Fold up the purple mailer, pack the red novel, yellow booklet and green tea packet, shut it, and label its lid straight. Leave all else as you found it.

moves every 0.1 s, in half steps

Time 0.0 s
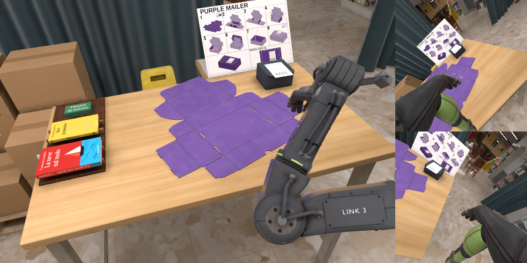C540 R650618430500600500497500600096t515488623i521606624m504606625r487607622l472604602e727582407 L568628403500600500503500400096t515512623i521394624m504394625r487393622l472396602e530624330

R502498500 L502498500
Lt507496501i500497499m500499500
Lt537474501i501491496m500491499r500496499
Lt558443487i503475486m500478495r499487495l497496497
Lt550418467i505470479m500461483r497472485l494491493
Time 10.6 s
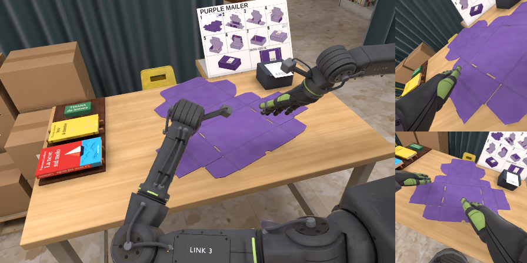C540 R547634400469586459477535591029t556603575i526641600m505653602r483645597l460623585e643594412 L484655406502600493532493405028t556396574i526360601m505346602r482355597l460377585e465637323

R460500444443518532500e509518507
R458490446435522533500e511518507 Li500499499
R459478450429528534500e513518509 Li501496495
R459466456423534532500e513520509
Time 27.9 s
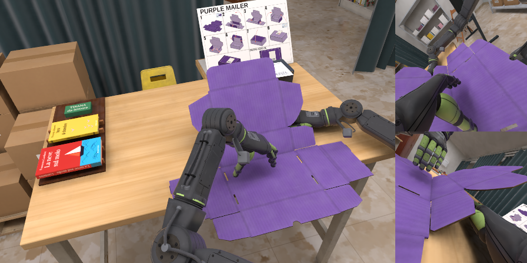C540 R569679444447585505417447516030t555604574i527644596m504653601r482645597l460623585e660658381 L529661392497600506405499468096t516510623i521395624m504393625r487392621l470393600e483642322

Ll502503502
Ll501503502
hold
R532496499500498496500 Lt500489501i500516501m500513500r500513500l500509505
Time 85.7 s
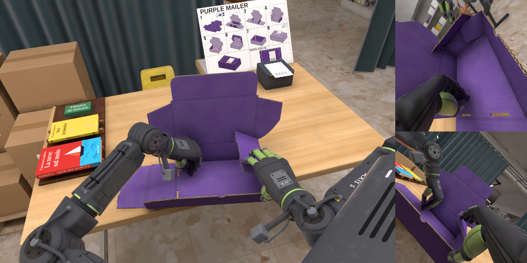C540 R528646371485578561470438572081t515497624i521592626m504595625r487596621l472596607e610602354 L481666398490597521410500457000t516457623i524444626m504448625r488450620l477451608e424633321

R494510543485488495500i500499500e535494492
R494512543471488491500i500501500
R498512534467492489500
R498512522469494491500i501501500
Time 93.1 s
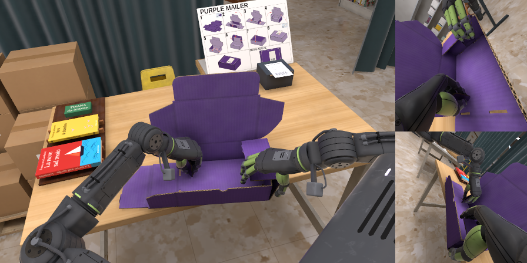C540 R533655371485598512413481546076t515504624i521595626m505594625r490602620l471597606e638606347 L482666398491597520409500458000t517457623i524444626m504447625r488449621l475450608e424633321

R485498495498550500500i500497499m499498500r501487502l502495502
R484496504498552500500i500495500m499496500r500488502l502495502
R485494512498554500500i500496500r500489502l502495502
R486494520496550498500e443476514
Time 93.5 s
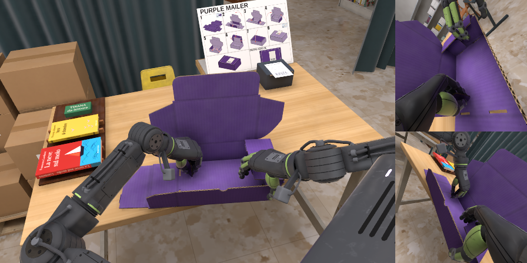C540 R529653372490598516436482574071t515504624i521590625m504590625r491593622l473592608e628602350 L482666398490597520409500458000t517457623i524444626m504447625r488449621l475450608e424633321

R493496525496532498500l501497501e461482508
R497500526496512498500r499498500e484494504
R499502528r498501500l499500500e496502502
R499504526496500500500r498502499l499501500e496506502
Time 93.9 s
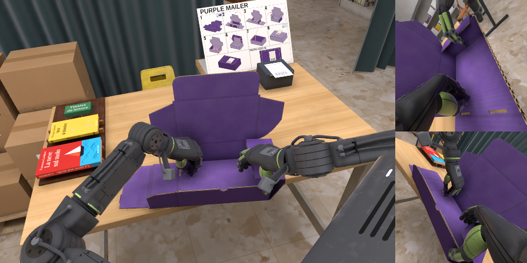C540 R529653377493599515443484580072t515503624i521590625m504590625r490590623l474591609e623600351 L482666398490597520409500458000t517457623i524444626m504447625r488449621l475450608e424633321

R500502518r497504499l498502499
R501502510498500500500t499502501r497505499l499502499
Rt499503501r499505500l499502499
R500502504t499504501l499502499
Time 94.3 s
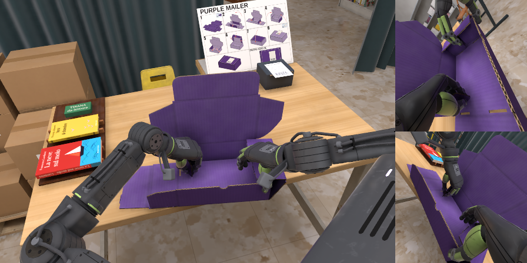C540 R529653378493599514443485581072t516502625i521590625m504590625r487596622l473590609e623601351 L482666398490597520409500458000t517457623i524444626m504447625r488449621l475450608e424633321

Rr501500500
Rt499503500i500499500r500493500l499497500
R501502506498498500500t499506500i500496500m500498500r500488500l499497500
R499504506496498500500t500511500i500494500m500497499l499498500
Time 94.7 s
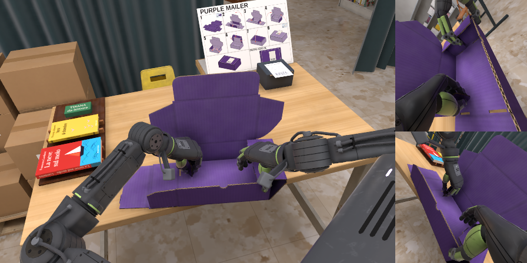C540 R529653378493599513442485580069t515504625i521587625m504589625r488588622l473585610e623601351 L482666398490597520409500458000t517457623i524444626m504447625r488449621l475450608e424633321

R499504506492492503500
R496504502493486507500i500496500m500497500r500495500l500499499
R498504502493482509500t500505500m500497501r500495500l500498499
R496506500493480509500t499503500i500499500
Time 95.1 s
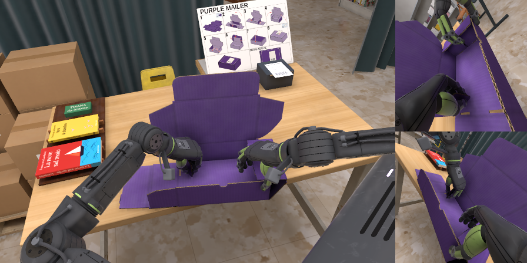C540 R528652378488599509435485575061t517508625i521582625m504585625r488581622l470583611e626603351 L482666398490597520409500458000t517457623i524444626m504447625r488449621l475450608e424633321

R494510501490480505500t499502500i500501500m500499500
R492514501486478499500t498501500
R490518501481480494500t498501500i500502500m500501500
R490526499477482488500t498500500
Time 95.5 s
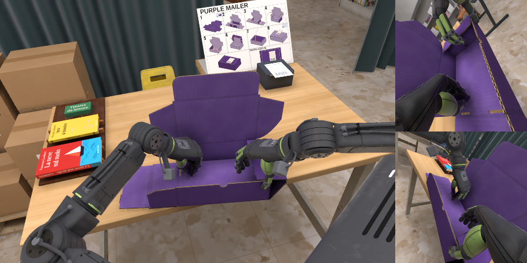C540 R527653377488599500426491567062t516507625i521584625m504585625r488580622l470583609e627605351 L482666398490597520410500457000t517457623i524444626m504447625r488449621l475450608e424633321

R490532497474484485500
R494516501478490484500t499497500i500505500m500505500r500509500l501507499
R496510500480496482500l501507500
R498512502482502480500t499497499
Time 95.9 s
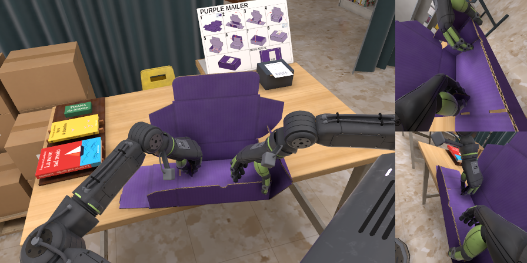C540 R526657376502599484423511563070t516504625i521588625m504589625r488588622l472589609e620606354 L482666398490597520409500458000t517457623i524444626m504447625r488449621l475450608e424633321

R498510502486504485500t499499499m500501500e468486503
R500504502493502493500r500501500l500502499e486488499
hold
Rt499501500
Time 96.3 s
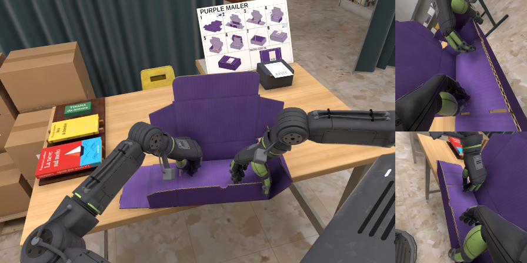C540 R526658376507598480424518563071t515503624i521589625m504589625r488589622l472591608e616604354 L482666398490597520409500458000t517457623i524444626m504447625r488449621l475450608e424633321

Rl501499501
hold
R500502504t499501501l500499501
R501502508t499502501l500501500
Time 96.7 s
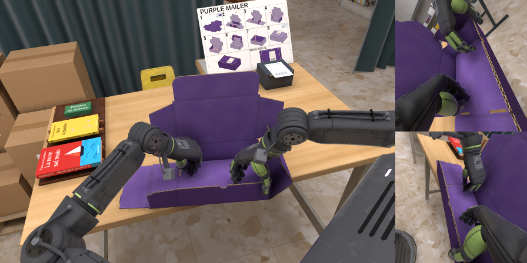C540 R526658376507598480425518563071t515503624i521589625m504589625r488590622l473590609e616604354 L482666398490597520409500458000t517457623i524444626m504447625r488449621l475450608e424633321

R501502508
R501502506
hold
Rt499503500
Rt499499500i500504500m500503500r500504500l500503499
R503494508513506509500t499488499i500515499m500515500r500514500l499511495
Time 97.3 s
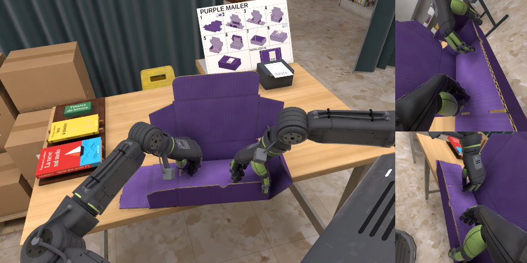C540 R526658376507598480425518563072t515503625i521590625m504590625r488590622l473592608e616604354 L482666398490597520409500458000t517457623i524444626m504447625r488449621l475450608e424633321

R507482511530518519500t499484498i500516499m500516500l500510495
R513476511539524526500t499483496l500508496
R513476507543524528500t500489496r500506499l500506497
R510476503543524528500
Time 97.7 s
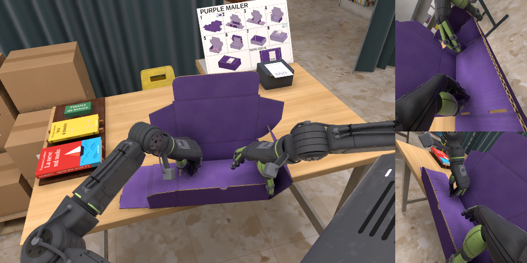C540 R528654379489599507435488575096t515484621i521606624m504606626r488604622l473602604e625600350 L482666398490597520409500458000t517457623i524444626m504447625r488449621l475450608e424633321

R510474499543524526500t500498499
R512474497545526525500t500502501
R512474495547528525500t500505503
R512476495544532521500
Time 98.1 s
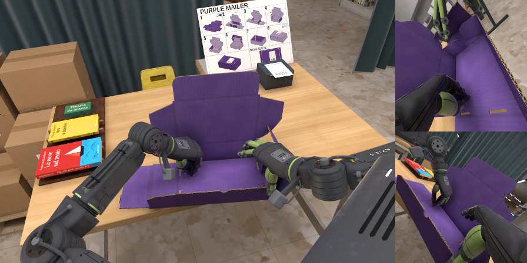C540 R530648378476588542455452575096t515483621i521606624m504606625r488607621l472604603e628605351 L482666398490597520409500458000t517457623i524444626m504447625r488449621l475450608e424633321

R512478495542540516500t500506502
R514482497533546511500t500506502
R514488501525552507500
R512494503515548505500t500505502e409506514
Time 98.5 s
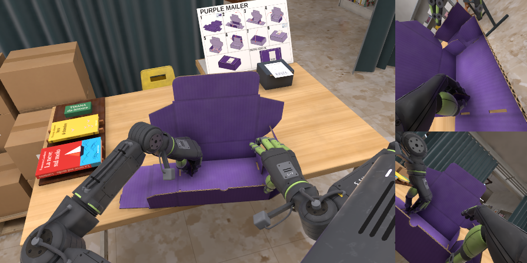C540 R533643378486571569484430570096t515486622i521606624m504606625r488607621l472604602e613609356 L482666398490597520409500458000t517457623i524444626m504447625r488449621l475450608e424633321

R508498503504542502500e420478502
R508500503500538500500e415414479
R511502505498542500500e403378456
R517500504496550502500e402388444
